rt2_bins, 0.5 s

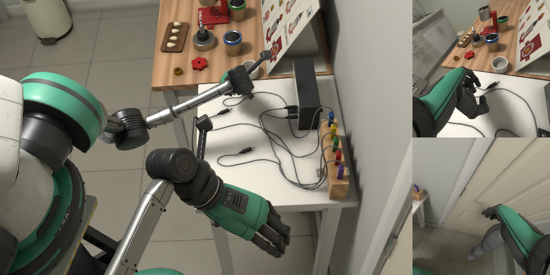R 471 43 1255, 0 0 -100, 100 0 0, 96, tips 15 -12 123, 21 106 124, 4 106 125, -13 107 122, -28 104 102. L 307 641 915, 23 23 -95, 79 -61 4, 13, tips 17 -27 106, 17 -67 108, 6 -43 74, -10 -40 66, -21 -39 59. Base. Camera 583 -308 2025, -25 55 -80, 96 27 -12

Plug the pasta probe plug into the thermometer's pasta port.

0 128 128 128 128 128 128 0 128 128 128 128 128 128 128 128 128 128 128 128 128 128 128 111 131 127 136 131 146 220 128 128 128 128 128 128 128 128 128 128 128 128 128 128 128 128 128 128
